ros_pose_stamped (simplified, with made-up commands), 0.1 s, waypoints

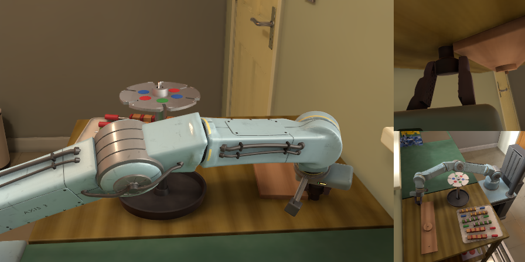R 804 131 30, 23 51 -83, -90 43 1, 31. Base. Camera 473 -604 510, 11 90 -42, 99 -11 2
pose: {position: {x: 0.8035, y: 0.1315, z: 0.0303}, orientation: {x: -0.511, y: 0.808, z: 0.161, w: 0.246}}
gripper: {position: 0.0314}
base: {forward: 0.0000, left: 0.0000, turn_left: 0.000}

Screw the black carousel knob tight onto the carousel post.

pose: {position: {x: 0.8038, y: 0.1314, z: 0.0297}, orientation: {x: -0.511, y: 0.808, z: 0.157, w: 0.247}}
gripper: {position: 0.0221}
base: {forward: 0.0000, left: -0.0003, turn_left: 0.000}
